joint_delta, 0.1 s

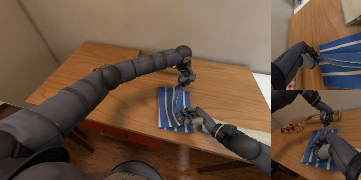R joints 23 72 -61 131 14 -14 106, 397 -118 915, 0 82 -58, 100 5 6, 1, tips 17 42 122, 20 59 125, 4 58 124, -13 54 121, -27 55 109. L joints 71 -3 -73 58 63 -70 -10, 597 -114 907, 0 23 -97, -41 89 21, 0, tips 15 -41 123, 20 -56 125, 4 -55 125, -12 -51 122, -28 -53 110. Torso joints 703. Base. Head 15 52. Camera 123 19 1407, 60 16 -79, 26 -97 0

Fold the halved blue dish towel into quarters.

R443505539462469578526499t501520490i500485494m501494497r500500500l500500500 L517475450460525530511499t503475488i500514494m500506497r500500500l500500500 B500500500
